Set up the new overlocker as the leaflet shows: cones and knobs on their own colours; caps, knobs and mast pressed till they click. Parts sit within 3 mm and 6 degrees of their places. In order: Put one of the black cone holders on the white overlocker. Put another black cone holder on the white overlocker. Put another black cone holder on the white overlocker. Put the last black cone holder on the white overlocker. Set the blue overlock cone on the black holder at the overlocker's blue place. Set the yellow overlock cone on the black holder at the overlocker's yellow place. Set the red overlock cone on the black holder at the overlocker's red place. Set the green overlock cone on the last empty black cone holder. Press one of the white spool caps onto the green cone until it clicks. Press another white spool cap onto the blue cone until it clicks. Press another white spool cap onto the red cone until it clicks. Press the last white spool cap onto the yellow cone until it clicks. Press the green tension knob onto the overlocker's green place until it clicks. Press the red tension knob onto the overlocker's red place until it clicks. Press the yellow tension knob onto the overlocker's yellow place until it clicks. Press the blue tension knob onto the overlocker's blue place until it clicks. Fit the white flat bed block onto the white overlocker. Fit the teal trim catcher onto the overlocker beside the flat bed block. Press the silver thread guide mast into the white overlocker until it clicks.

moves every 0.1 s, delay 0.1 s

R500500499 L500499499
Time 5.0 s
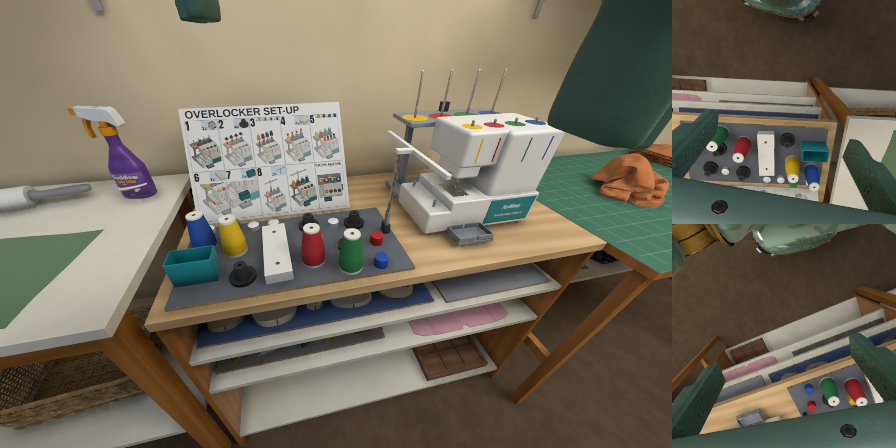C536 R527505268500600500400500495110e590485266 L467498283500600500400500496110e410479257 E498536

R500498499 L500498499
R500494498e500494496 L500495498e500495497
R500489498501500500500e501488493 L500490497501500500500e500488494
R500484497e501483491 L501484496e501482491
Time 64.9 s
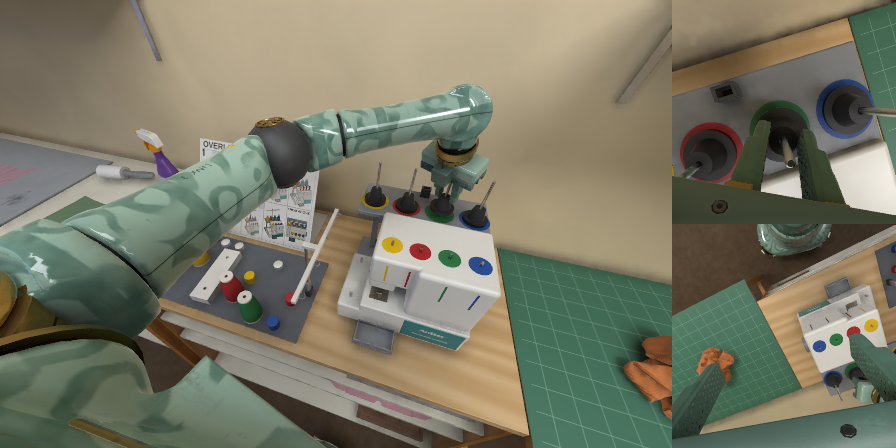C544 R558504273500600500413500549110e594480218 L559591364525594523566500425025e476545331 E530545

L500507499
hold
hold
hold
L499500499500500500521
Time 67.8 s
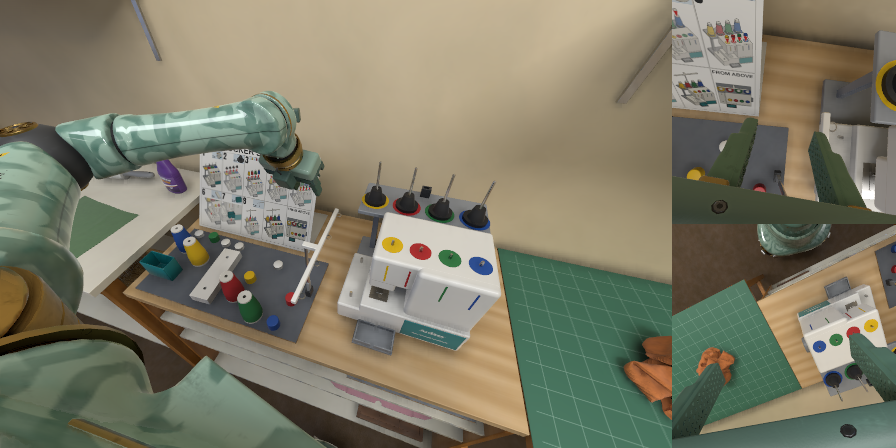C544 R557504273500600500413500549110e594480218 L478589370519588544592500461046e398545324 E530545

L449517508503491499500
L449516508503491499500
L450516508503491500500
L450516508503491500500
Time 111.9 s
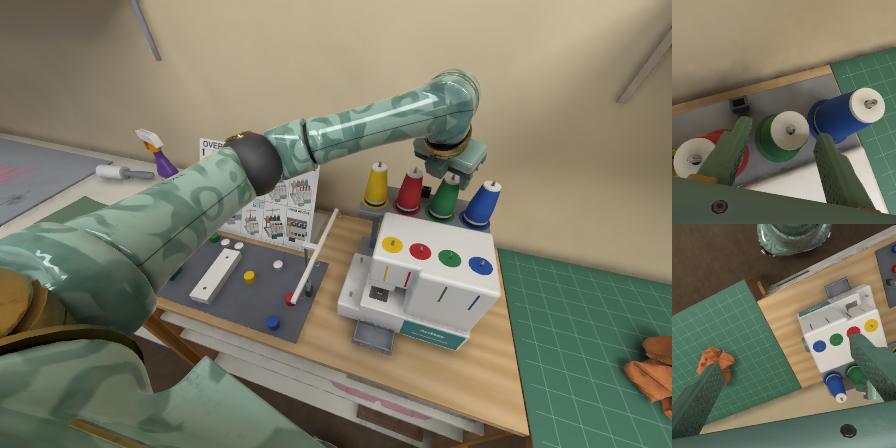C544 R557504273500600500413500549110e594480218 L555575362541582540569500428056e464552335 E530545

L448495495499491501500
L446505497499492501500
L446512498499492501500
L447515499498492501500
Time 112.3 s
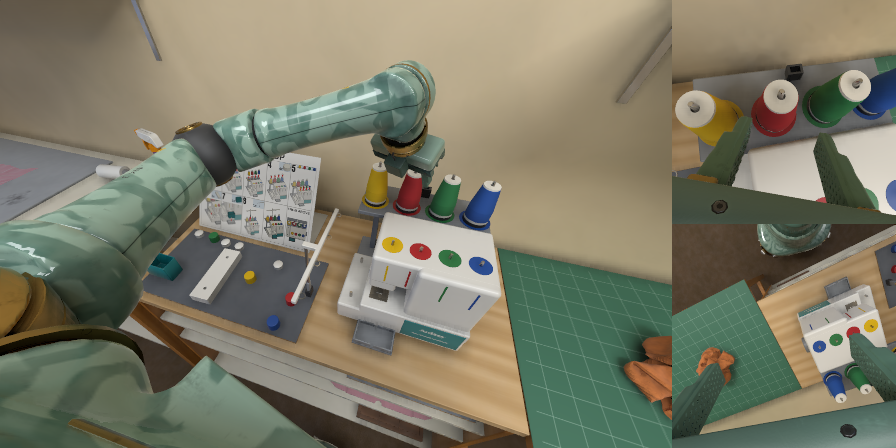C544 R557504273500600500413500549110e594480218 L533575361535583544578500437056e447550338 E530545

L448519500498492501500
L448521502499491501500
L449523504499491501500
L450524505498491501500
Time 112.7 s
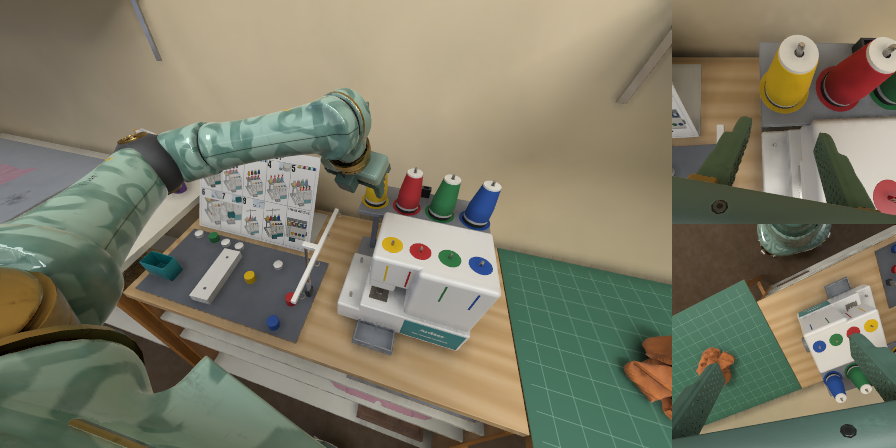C544 R557504273500600500413500549110e594480218 L510583361529583547585500448056e426552336 E530545

L451526505498491501500
L452527506499492501500
L453529506499492501500
L455530505499492501500
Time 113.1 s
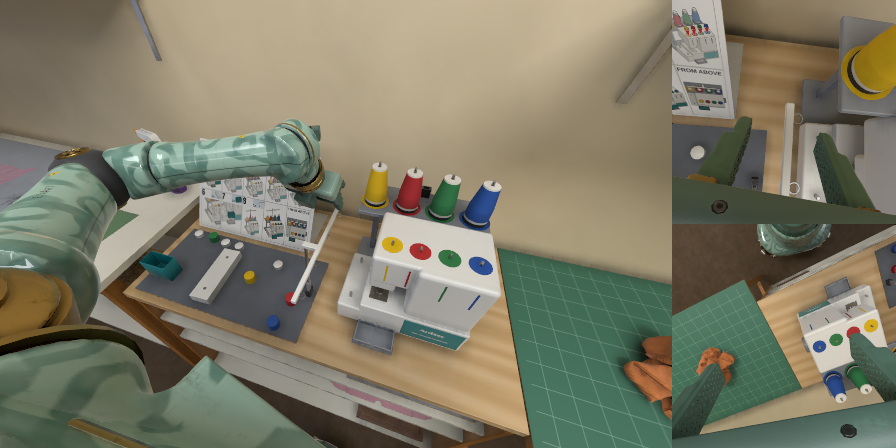C544 R557504273500600500413500549110e594480218 L489595364522584549591499459056e407555328 E530545

L457531505499492501500
L458533505499492501500
L461537505499492501500
L465540504499492500500
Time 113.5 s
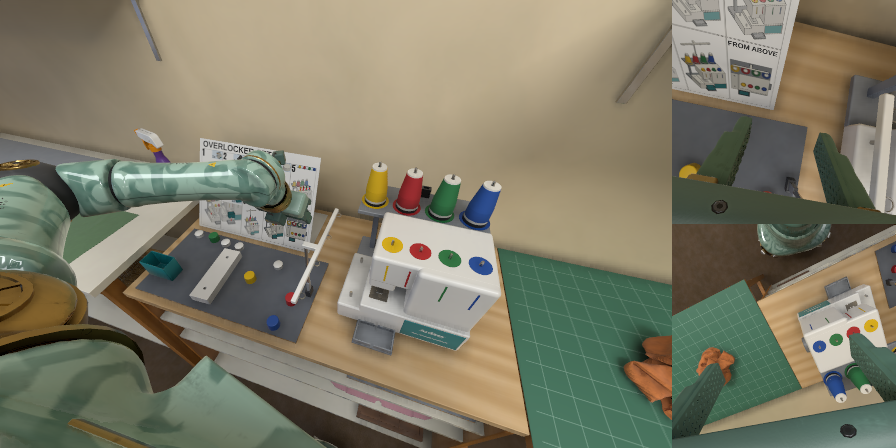C544 R557504273500600500413500549110e594480218 L470609367515585550596500471056e394554319 E530545

L469543503499492500500
L473546503500491500500
L478549502500491500500
L483548501499491500500
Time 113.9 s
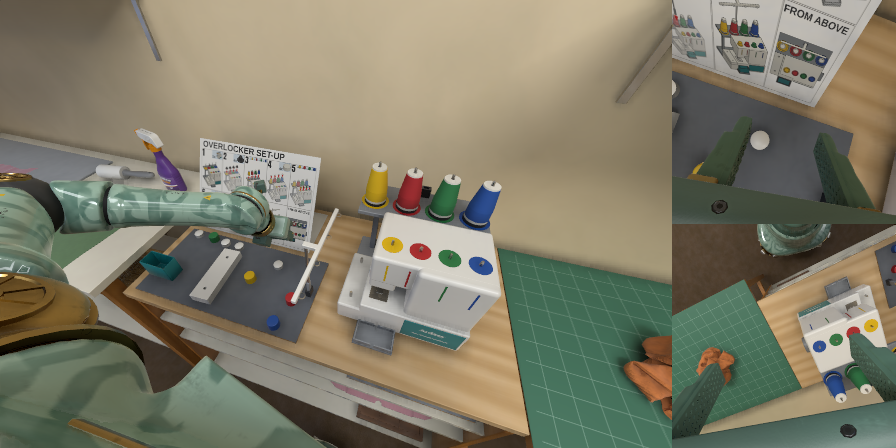C544 R557504273500600500413500549110e594480218 L457630369509586550599500483056e389556315 E530545

L489541500499492501500
L495531500500494500500
L498516500500497500500
hold
